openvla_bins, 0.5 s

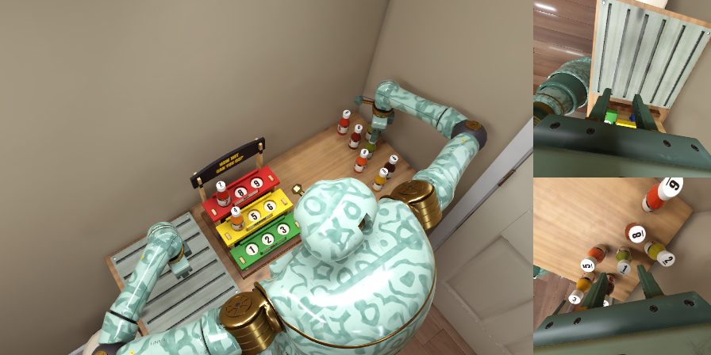R 388 -164 1522, 1 50 87, 24 -84 48, 52. L -247 259 1217, 2 50 87, -56 -71 42, 39. Base. Camera 2168, -1 -49 -87

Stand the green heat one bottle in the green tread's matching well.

131 132 139 127 128 128 120 128 128 128 128 128 128 89 128 128 128
